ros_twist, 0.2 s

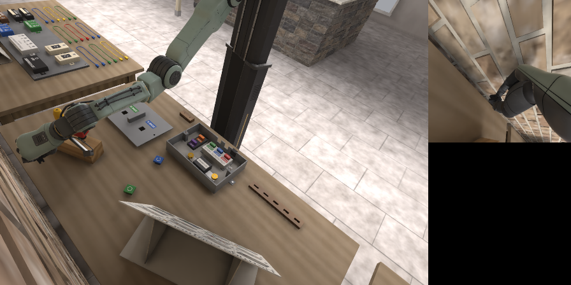R 852 157 112, 15 -52 -84, 98 16 8, 1, tips 19 43 148, 22 73 150, 8 54 76, -13 51 67. Base. Camera 728 876 835, -47 -53 -71, -84 51 17

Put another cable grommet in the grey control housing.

twist: {linear: {x: 0.000, y: 0.000, z: 0.087}, angular: {x: 0.00, y: 0.00, z: 0.00}}
gripper: {position: 0.000}
thumb: {thumb_x: 0.000, thumb_y: 0.000, thumb_z: 0.000}
index: {index_x: 0.000, index_y: 0.000, index_z: 0.000}
middle: {middle_x: 0.000, middle_y: 0.000, middle_z: 0.000}
ring: {ring_x: 0.000, ring_y: 0.000, ring_z: 0.000}
cmd_vel: {linear: {x: 0.000, y: 0.000}, angular: {z: 0.00}}
